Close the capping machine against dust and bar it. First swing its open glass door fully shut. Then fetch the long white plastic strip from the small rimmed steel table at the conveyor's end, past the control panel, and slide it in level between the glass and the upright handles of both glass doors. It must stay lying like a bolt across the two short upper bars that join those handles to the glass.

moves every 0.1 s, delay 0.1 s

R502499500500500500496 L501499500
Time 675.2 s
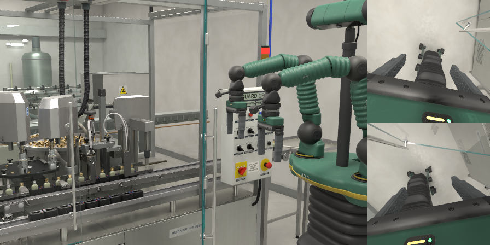C509 R557585701500600500470500595110e633508718 L578591621500600500470500595110e656509627

R504497499501504502500 L500499486
R506493499501511505495 L496499464
R508491498502516506500 L494498449
R510490497502518507496 L494498445
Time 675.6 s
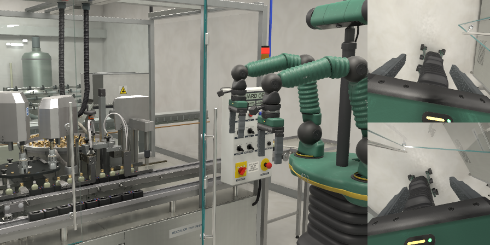C509 R559584701495600502484497599101e638507720 L576591609500600500470500595110e652510624

R510490496502518507500 L496499458
R509490497502517507496 L500500481
R510491500502517506500 L501499497
R510491501502517506495
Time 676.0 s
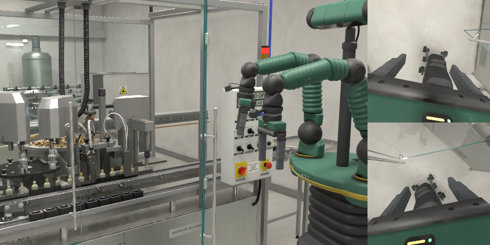C509 R563580700486599508510494599093e646507722 L575591598500600501470500595110e649512621

R510491501502517506500
R509491500502517507496
R509491499502518507500
R509491498502518506496
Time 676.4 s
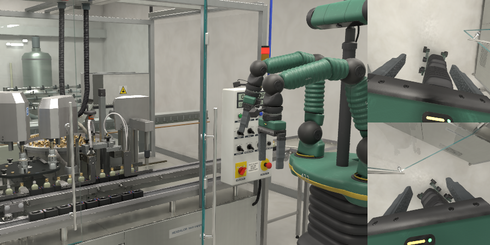C509 R566577700479596515536493593084e651507724 L575591598500600500470500595110e649512621

R510491499502517506500
R510491500502517507495
R510490500502517507500
R510490500502517506496
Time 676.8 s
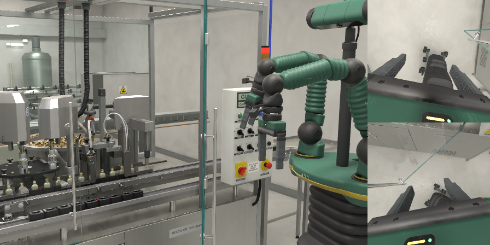C509 R570573699474594524560495580075e654507724 L575591598500600500470500595110e649512621

R510491499502517506500
R510492499502516506500
R508493500502513505500
R506494500501509503500
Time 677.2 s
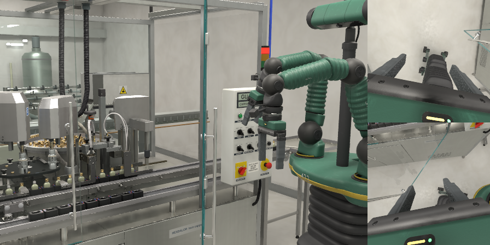C509 R573570699473590533576499564071e654507723 L575591598500600500470500595110e649512621

R504496501501505502500
hold
hold
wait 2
L502498501
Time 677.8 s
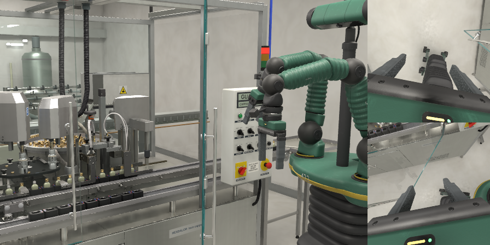C509 R574569699473590535579500561071e654507723 L575591598500600500470500595110e649512621

R502498501 L502497501
hold
L502498501
hold
hold
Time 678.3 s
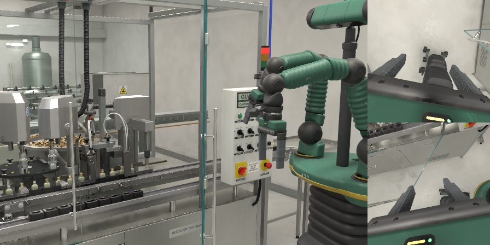C509 R574569699473590535579500561071e654507723 L575590598500600500470500595110e650512621

B500500501
B500497506
B499492516
B499487527
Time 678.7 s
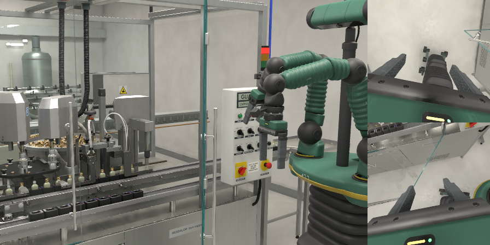C509 R574569697472590535578500563071e653507724 L577591597500600500468500595110e651512622

B499483538
B500478547
B499474555
B499471562
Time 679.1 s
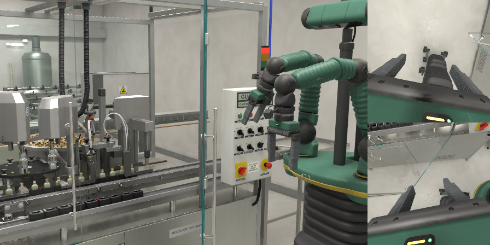C509 R570569692468590530568500573071e644507730 L587590593500600500455500589110e656512628

B499469568
B500467573
B500466576
B500465578
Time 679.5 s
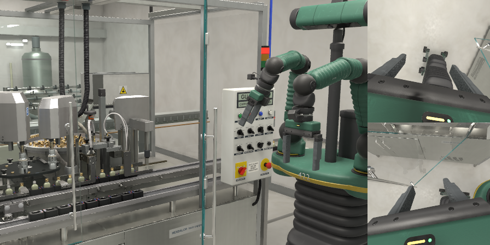C509 R564569683462590522551500586071e629507735 L603590590500600500436500577110e663512639

B500465577
B500465575
B499467572
B499469567
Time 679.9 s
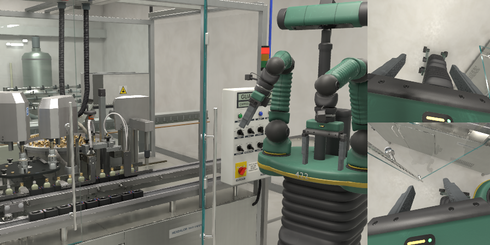C509 R561569671458590513529500596071e612507737 L621590590500600500420500560110e668512652

B499472561
B500476554
B500480545
B499484535
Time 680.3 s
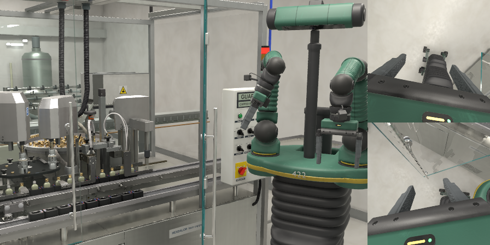C509 R560569663456590506513500599071e600507736 L632590593500600500411500546110e669512661

B499489525
B500494514
hold
hold
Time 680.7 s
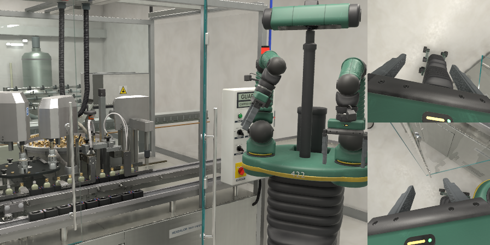C509 R561569660456590503508500600071e596507736 L636590594500600500409500541110e669512664

hold
hold
hold
hold
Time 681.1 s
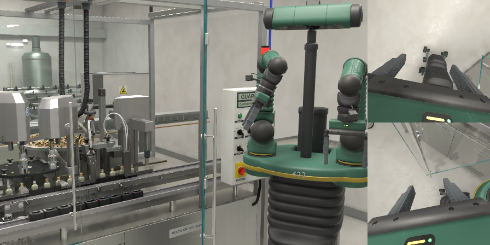C509 R561569660456590504508500600071e597507736 L637590593500600500409500541110e669512664

R480499502500500507489
R461499501501499513479
R455498501501499514500
R457498501500499513493
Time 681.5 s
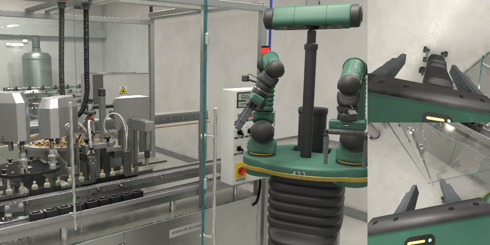C509 R549569660444583504507500600050e596507735 L637590594500600500409500542110e669512664

R462498502500500510500
R468498503500500506497
R474498503
R479498503
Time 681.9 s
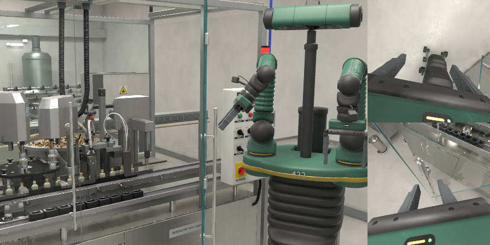C509 R534569661437577504507500600044e596507733 L637590594500600500409500541110e669512664

R485498502
R491499502
hold
hold
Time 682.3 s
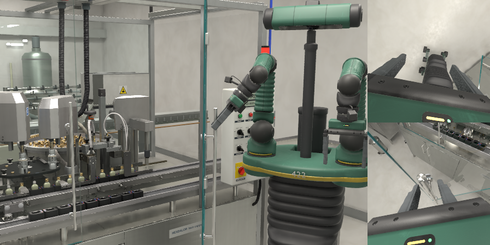C509 R530569661436577504507500600044e595507733 L637590594500600500409500542110e669512664

R501498501
R500498501500500501460
R500499501500500500460
R501499501500500500460
R501499501500500500472
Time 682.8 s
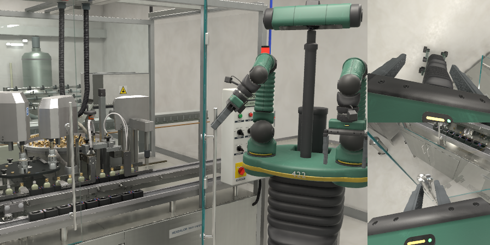C509 R530569661436577504507500600015e595507732 L637590594500600500409500542110e669512664

hold
hold
R488499503
R465499505
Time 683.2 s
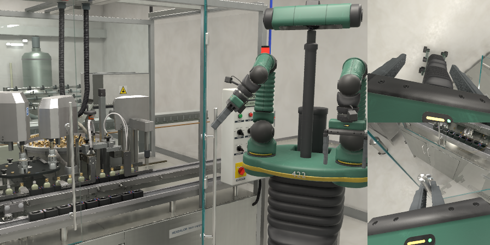C509 R529569661436577504507500600014e595507732 L637590594500600500409500542110e669512664

R445499506500501501500
R436499509
R436499511500500502500
R438499513500500502500
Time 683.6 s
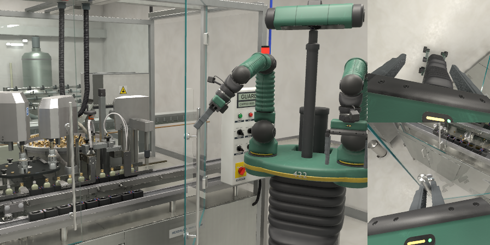C509 R506569662436576506509500600014e590507725 L637591593500600500409500541110e669511664

R442499515500500503500
R444499517500501503500
R445498519500501504500
R445498521500501504500
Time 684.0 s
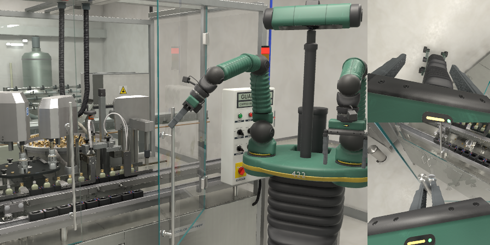C509 R481569668434575506510500600014e582508718 L637591593500600500409500541110e669511664

R445498523500501505500
R445498525500501506500
R445498527501501506500
R446498529501501507500
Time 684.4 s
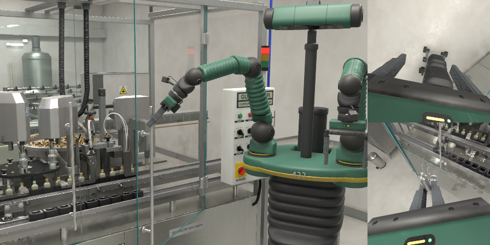C509 R458569676431572509512500599014e571512712 L637591593500600500409500542110e669511664

R447498531501500507500
R448498533501500507500
R449498535501501508500
R450498537501501508500
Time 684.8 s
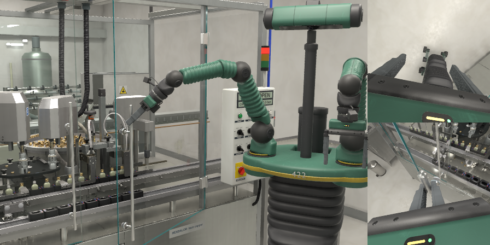C509 R436569687427568509513500599014e559517710 L637591593500600500409500541110e669511664

R452498539501501509500
R453498541501502509500
R455498542501502509500
R457498544501502509500
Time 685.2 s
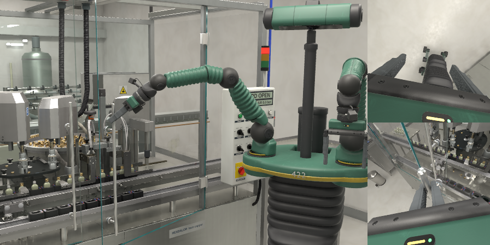C509 R416568702421561511514500599014e546524712 L636591593500600500409500541110e669511665

R459498544501502510500
R462498545501502510500
R467499541501501509500
R475499535501501507500
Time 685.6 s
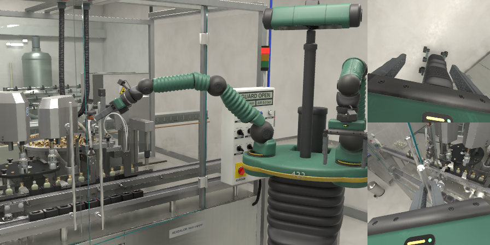C509 R399568718415552513515500599014e535533718 L636590594500600500409500542110e669511665

R483499528501502506500
R489499522
R494499516500501504500
R499499510
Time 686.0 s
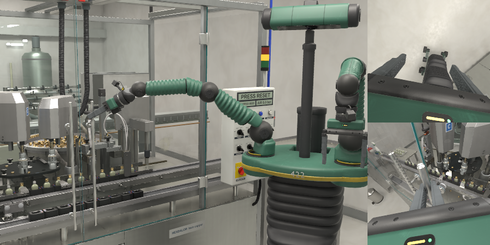C509 R391568726413547514516500599013e530538721 L636590594500600500409500542110e669511664

R501499508
R501499508500501502500
hold
hold
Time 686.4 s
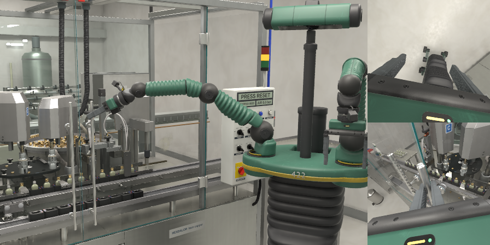C509 R391568726413547514516500599013e529539722 L637591593500600500409500541110e669511664

hold
R501500508500501501523
hold
hold
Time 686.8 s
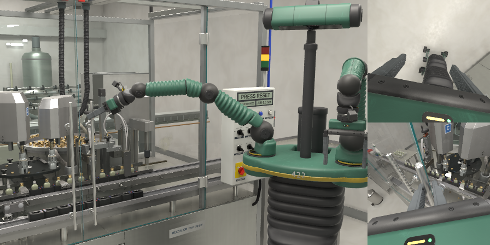C509 R391568728413546515517500599033e529540722 L636590594500600500409500542110e669511665

hold
R513498498500500497500 L499505497497503501500
R532500494498500489500 L494516493493509503500
R548500490498499484500 L491522492490513504500
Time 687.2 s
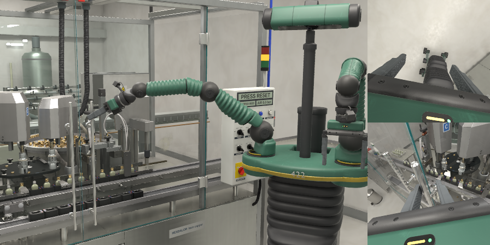C509 R396569727416552515517500599036e532535722 L634594593498600496412501547110e670511665

R554501488498497483500 L491523492488515504500
R554503482500495484506e524476506 L490523492487515504500
R552505476502492487500e526478504 L488522492487515504500
R550507471503490489511e528479500 L486521492487515504500
